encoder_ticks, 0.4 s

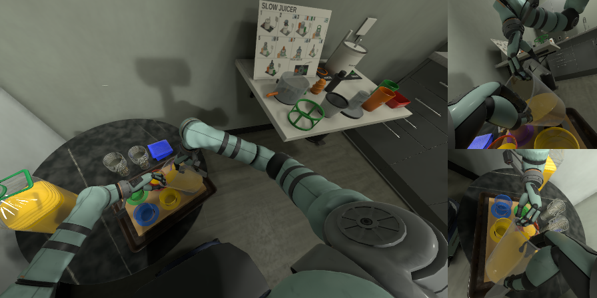R joints 53 35 -37 101 90 -112 35, 486 -116 622, -32 -31 -90, 47 77 -43, 49, tips 12 10 105, 17 71 106, 3 71 106. L joints 39 24 -33 75 116 -54 -40, 494 -5 559, -22 -61 -76, -52 73 -44, 0, tips 13 -34 104, 17 -44 105, 4 -45 104. Torso joints 94. Base. Head -29 39. Camera 246 -41 1171, 42 -37 -83, -45 -88 17
2650,2448,1622,3198,3069,777,2448,49,12,10,105,17,71,106,3,71,106,2497,2321,1670,2906,3371,1431,1593,0,13,-34,104,17,-44,105,4,-45,104,94,0,0,2048,1724,2491

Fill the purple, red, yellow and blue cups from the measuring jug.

2607,2467,1635,3268,3068,769,2470,34,17,41,97,17,61,106,4,59,103,2457,2333,1649,2979,3314,1479,1626,0,17,-60,90,16,-27,96,4,-38,101,94,0,0,2048,1726,2492
